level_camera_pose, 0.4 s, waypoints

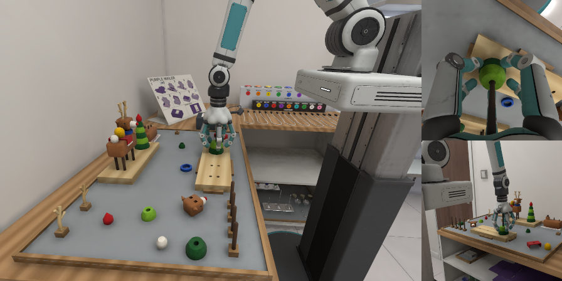R 31 305 703, 1 100 2, -52 2 -85, 61, tips 0 -38 147, 37 -12 147, 23 31 146, -23 32 147, -36 -12 147. Base. Camera 1249, 1 39 92, 100 -3 0
R508576426501600502448502415061t500500500i500500500m500500500r500500500l500500500 B500500500

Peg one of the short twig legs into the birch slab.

R508565426501600502448502415062r500501500
